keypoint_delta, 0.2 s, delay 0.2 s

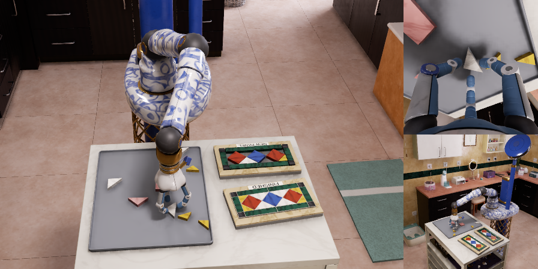R -82 1144 1133, 0 100 0, 44 0 -90, 38, tips 0 -27 147, 23 14 147, -23 13 147. Base. Camera 2001, 1 61 79, 100 -1 0

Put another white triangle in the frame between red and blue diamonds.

R500516500498501504502501496t500500500i500500500m500500500 B500500500
